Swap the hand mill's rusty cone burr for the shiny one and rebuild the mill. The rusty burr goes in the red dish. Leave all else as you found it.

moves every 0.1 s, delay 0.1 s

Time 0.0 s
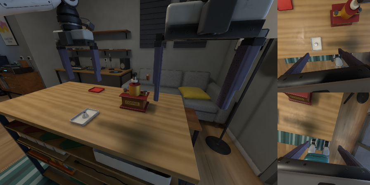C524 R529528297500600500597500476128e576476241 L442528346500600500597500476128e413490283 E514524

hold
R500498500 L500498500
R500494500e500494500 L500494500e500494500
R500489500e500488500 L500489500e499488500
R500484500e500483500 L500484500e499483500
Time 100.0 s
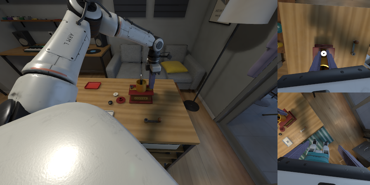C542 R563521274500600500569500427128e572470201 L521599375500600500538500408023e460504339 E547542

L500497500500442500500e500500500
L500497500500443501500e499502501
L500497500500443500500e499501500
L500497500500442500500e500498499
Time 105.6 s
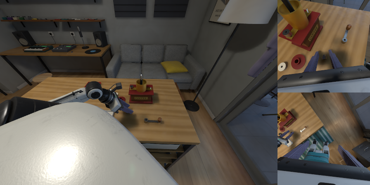C542 R563521274500600500569500427128e572470201 L486621342549583528549500413044e390575283 E547542

L491510495e501507481
L491510496e501505483
L495506498e501504490
L498502499e501501497
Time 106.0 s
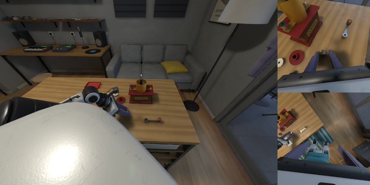C542 R563521274500600500569500427128e572470201 L482624341549583528549500413044e390578276 E547542

L500500500e501501500
L500500500500499500460
L500500500500499500460
L500500500500500500460
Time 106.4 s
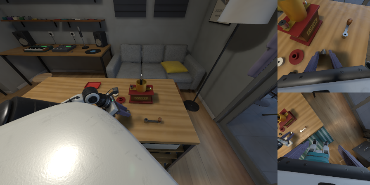C542 R563521274500600500569500427128e572470201 L482624341549583528550500413040e390578276 E547542

L500500500500500500460
hold
hold
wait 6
L503493501496498506500
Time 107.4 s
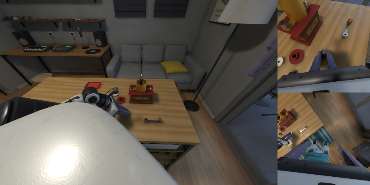C542 R563521274500600500569500427128e572470201 L482624341549583528550500413022e390578276 E547542

L505488502492494512500
L505488502488488516500
L503489500485483518500
L500490499485481519500
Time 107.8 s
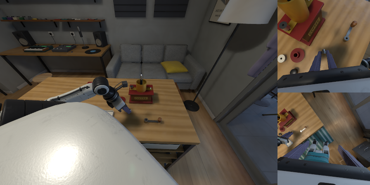C542 R563521274500600500569500427128e572469201 L484620341525595519564498423022e397571307 E547542

L498494498488481514500
L498497496490482509500
L499499494490483507500
L499499495490483507500e518502515
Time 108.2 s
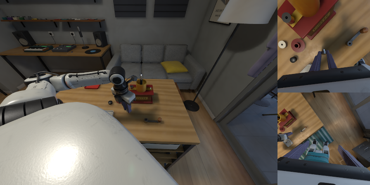C542 R563521274500600500569500427128e572470201 L483618339504600506583500444022e406554326 E547542

L501499493487477506500e520523508
L502500487481467507500e520514510
L503500485477461506500e511503507
L505500484477459503500e499501499
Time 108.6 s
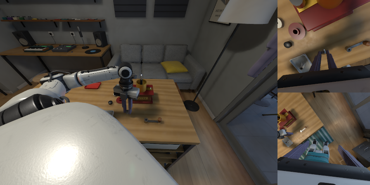C542 R563521274500600500569500427128e572470201 L484618334498598478599500487022e413560330 E547542

L506500485478462499500e489499492
L506499488481466496500e481495487
L507499490483468495500e479504481
L508499491484469493500e479519472
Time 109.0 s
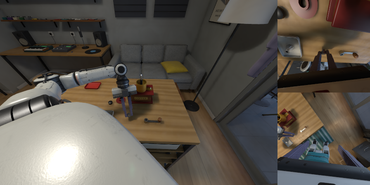C542 R563521274500600500569500427128e572470201 L487618329521586454591500541022e406561324 E547542

L508499492485470491500e480531463
L508499493486470489500
L510500494487466486500
L509503496488464485500
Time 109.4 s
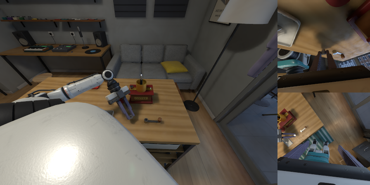C542 R563521274500600500569500427128e572470201 L491617326558569456561499579022e398577303 E547542

L505510498491472487500
L503514499495483491500
L503513500498492496500
L502509500
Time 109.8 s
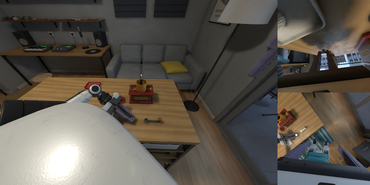C542 R563521274500600500569500427128e572470201 L492622325578556471535500594022e397586283 E547542

L500504500
hold
hold
L500501500
hold
hold
L500501500500500500520
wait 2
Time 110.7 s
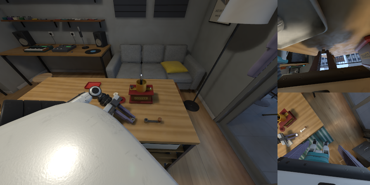C542 R563521274500600500569500427128e572470201 L492623325578555471535500594022e397586283 E547542

hold
hold
hold
L500497500
